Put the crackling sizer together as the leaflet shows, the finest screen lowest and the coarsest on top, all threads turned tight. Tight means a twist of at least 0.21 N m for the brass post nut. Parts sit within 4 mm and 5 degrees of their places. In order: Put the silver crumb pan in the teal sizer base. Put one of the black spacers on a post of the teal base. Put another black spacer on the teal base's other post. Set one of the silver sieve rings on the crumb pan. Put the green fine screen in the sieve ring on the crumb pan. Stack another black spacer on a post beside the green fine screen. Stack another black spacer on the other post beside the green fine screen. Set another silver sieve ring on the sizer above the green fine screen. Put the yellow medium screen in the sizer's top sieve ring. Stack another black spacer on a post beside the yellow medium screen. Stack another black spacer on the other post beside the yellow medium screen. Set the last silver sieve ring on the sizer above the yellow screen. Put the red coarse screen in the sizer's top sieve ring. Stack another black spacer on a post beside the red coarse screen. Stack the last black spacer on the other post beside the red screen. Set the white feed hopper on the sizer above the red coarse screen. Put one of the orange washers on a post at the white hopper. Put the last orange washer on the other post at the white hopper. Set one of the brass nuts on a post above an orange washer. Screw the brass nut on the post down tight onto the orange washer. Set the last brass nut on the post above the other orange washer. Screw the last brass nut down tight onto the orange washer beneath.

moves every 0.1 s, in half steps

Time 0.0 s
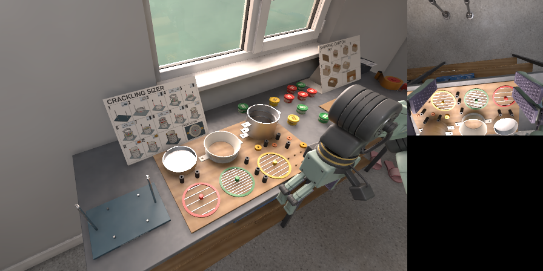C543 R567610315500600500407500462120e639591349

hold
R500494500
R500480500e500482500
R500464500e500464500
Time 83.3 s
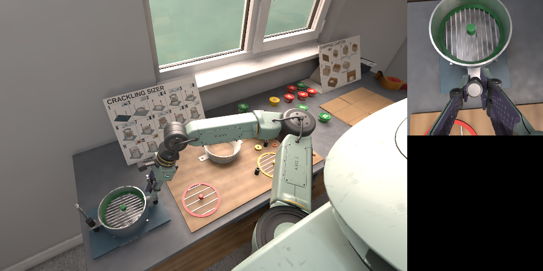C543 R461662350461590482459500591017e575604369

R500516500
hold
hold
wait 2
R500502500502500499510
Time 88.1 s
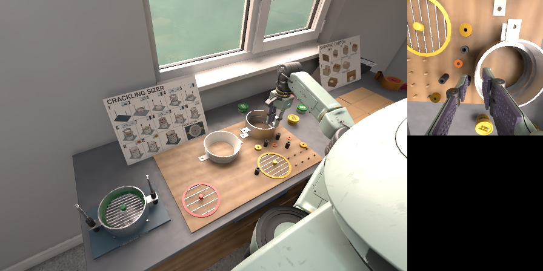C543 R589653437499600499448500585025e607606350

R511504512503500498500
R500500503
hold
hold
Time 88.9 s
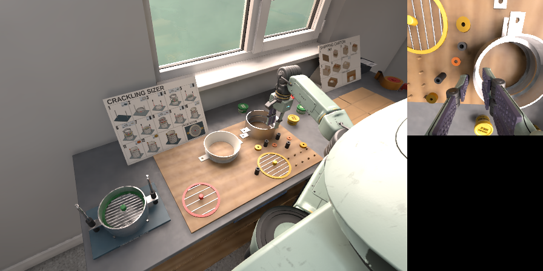C543 R589658438500600500448500585025e608608350

R500550500
R500544500502500499500
R500536500
R503520500
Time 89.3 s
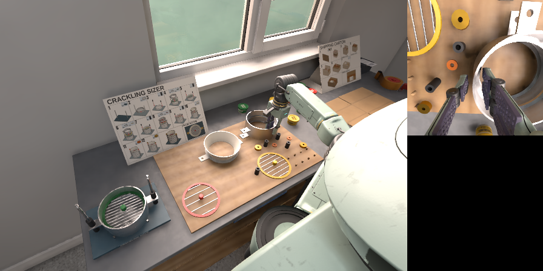C543 R589667438500600500448500585025e609612350

hold
R500500500
hold
R500500500500500500475
R500500500
hold
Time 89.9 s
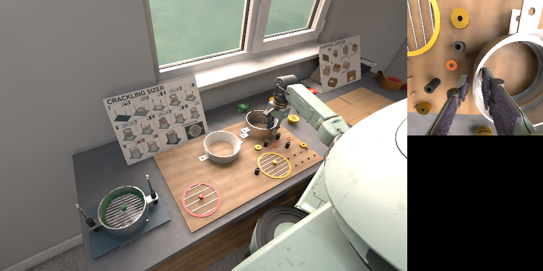C543 R590667438500600501448500585021e609612350

hold
hold
hold
hold
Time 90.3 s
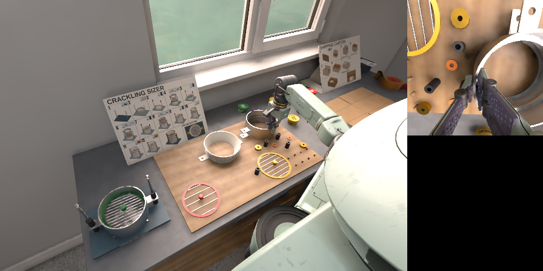C543 R590667438500600500448500585006e609612350

hold
hold
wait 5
R500496500
R500482500
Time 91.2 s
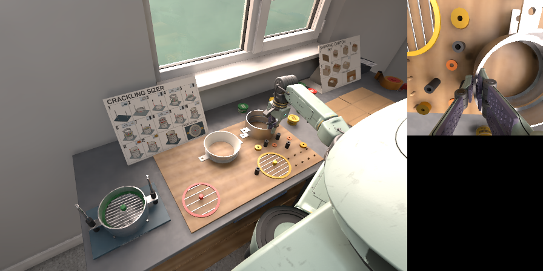C543 R590667438500600500448500585006e609612350

R496466498
R483462488
R468464474
R446466455
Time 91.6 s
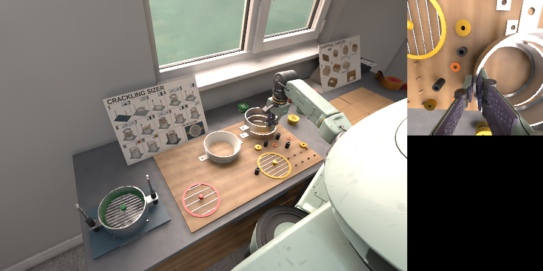C543 R586660435501600500448500585006e610609348

R429464441
R417464432
R415466429
R415470429
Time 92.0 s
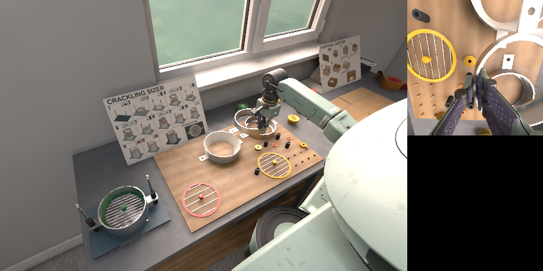C543 R570654422501600501448500585006e613604343

R412470429
R412472429
R412470429
R412470429
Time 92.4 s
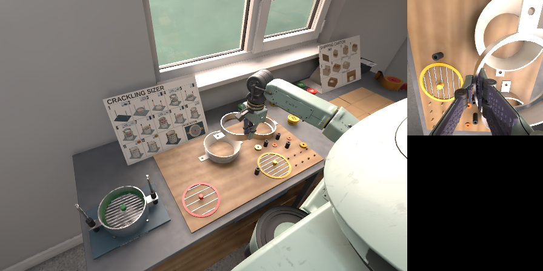C543 R552648407501600501448500585006e613599341

R412470429
R411470427
R414470432
R410470430
